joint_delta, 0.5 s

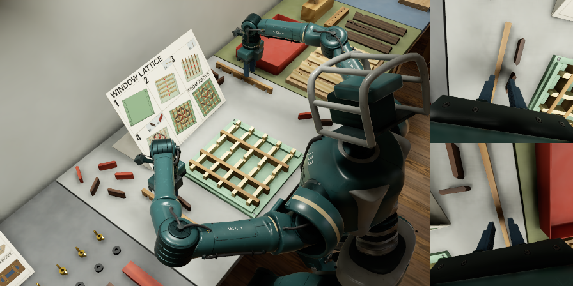R joints 107 38 -120 53 -68 84 12, 592 -374 58, 0 0 -100, -3 -100 0, 28. L joints 118 54 -117 105 -75 82 46, 448 265 66, 0 0 -100, -2 -100 0, 28. Torso joints 250. Base. Camera -140 805 1161, 41 -53 -74, -80 -60 -1

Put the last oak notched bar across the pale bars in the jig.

L488511494493485493484500 B500500500
